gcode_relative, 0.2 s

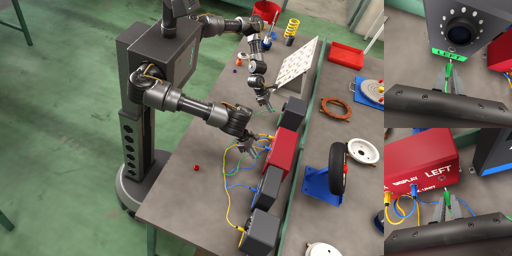R 570 2 76, 65 0 -76, -2 -100 -2, 13. L 566 380 75, 66 1 -75, 5 -100 3, 13. Base. Camera 517 -983 1255, -19 63 -75, 91 40 11

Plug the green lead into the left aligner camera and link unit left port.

T1 G91 G1 X6.9 Y3.2 Z-2.9 A-0.7 B-0.4 C1.1 S0.4
T2 G91 G1 X6.6 Y0.7 Z-2.5 A0.9 B-0.3 C-1.4 S0.0
